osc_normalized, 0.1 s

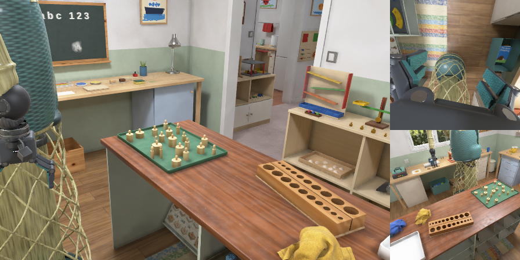R 502 -48 277, -1 0 -100, -21 -98 0, 112. Base. Camera 1329 -134 727, -74 56 -36, 59 80 3

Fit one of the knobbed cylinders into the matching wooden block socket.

[0.000, 0.000, 0.000, 0.000, 0.000, 0.000, -1.00, 0.015, 0.000, 0.026]
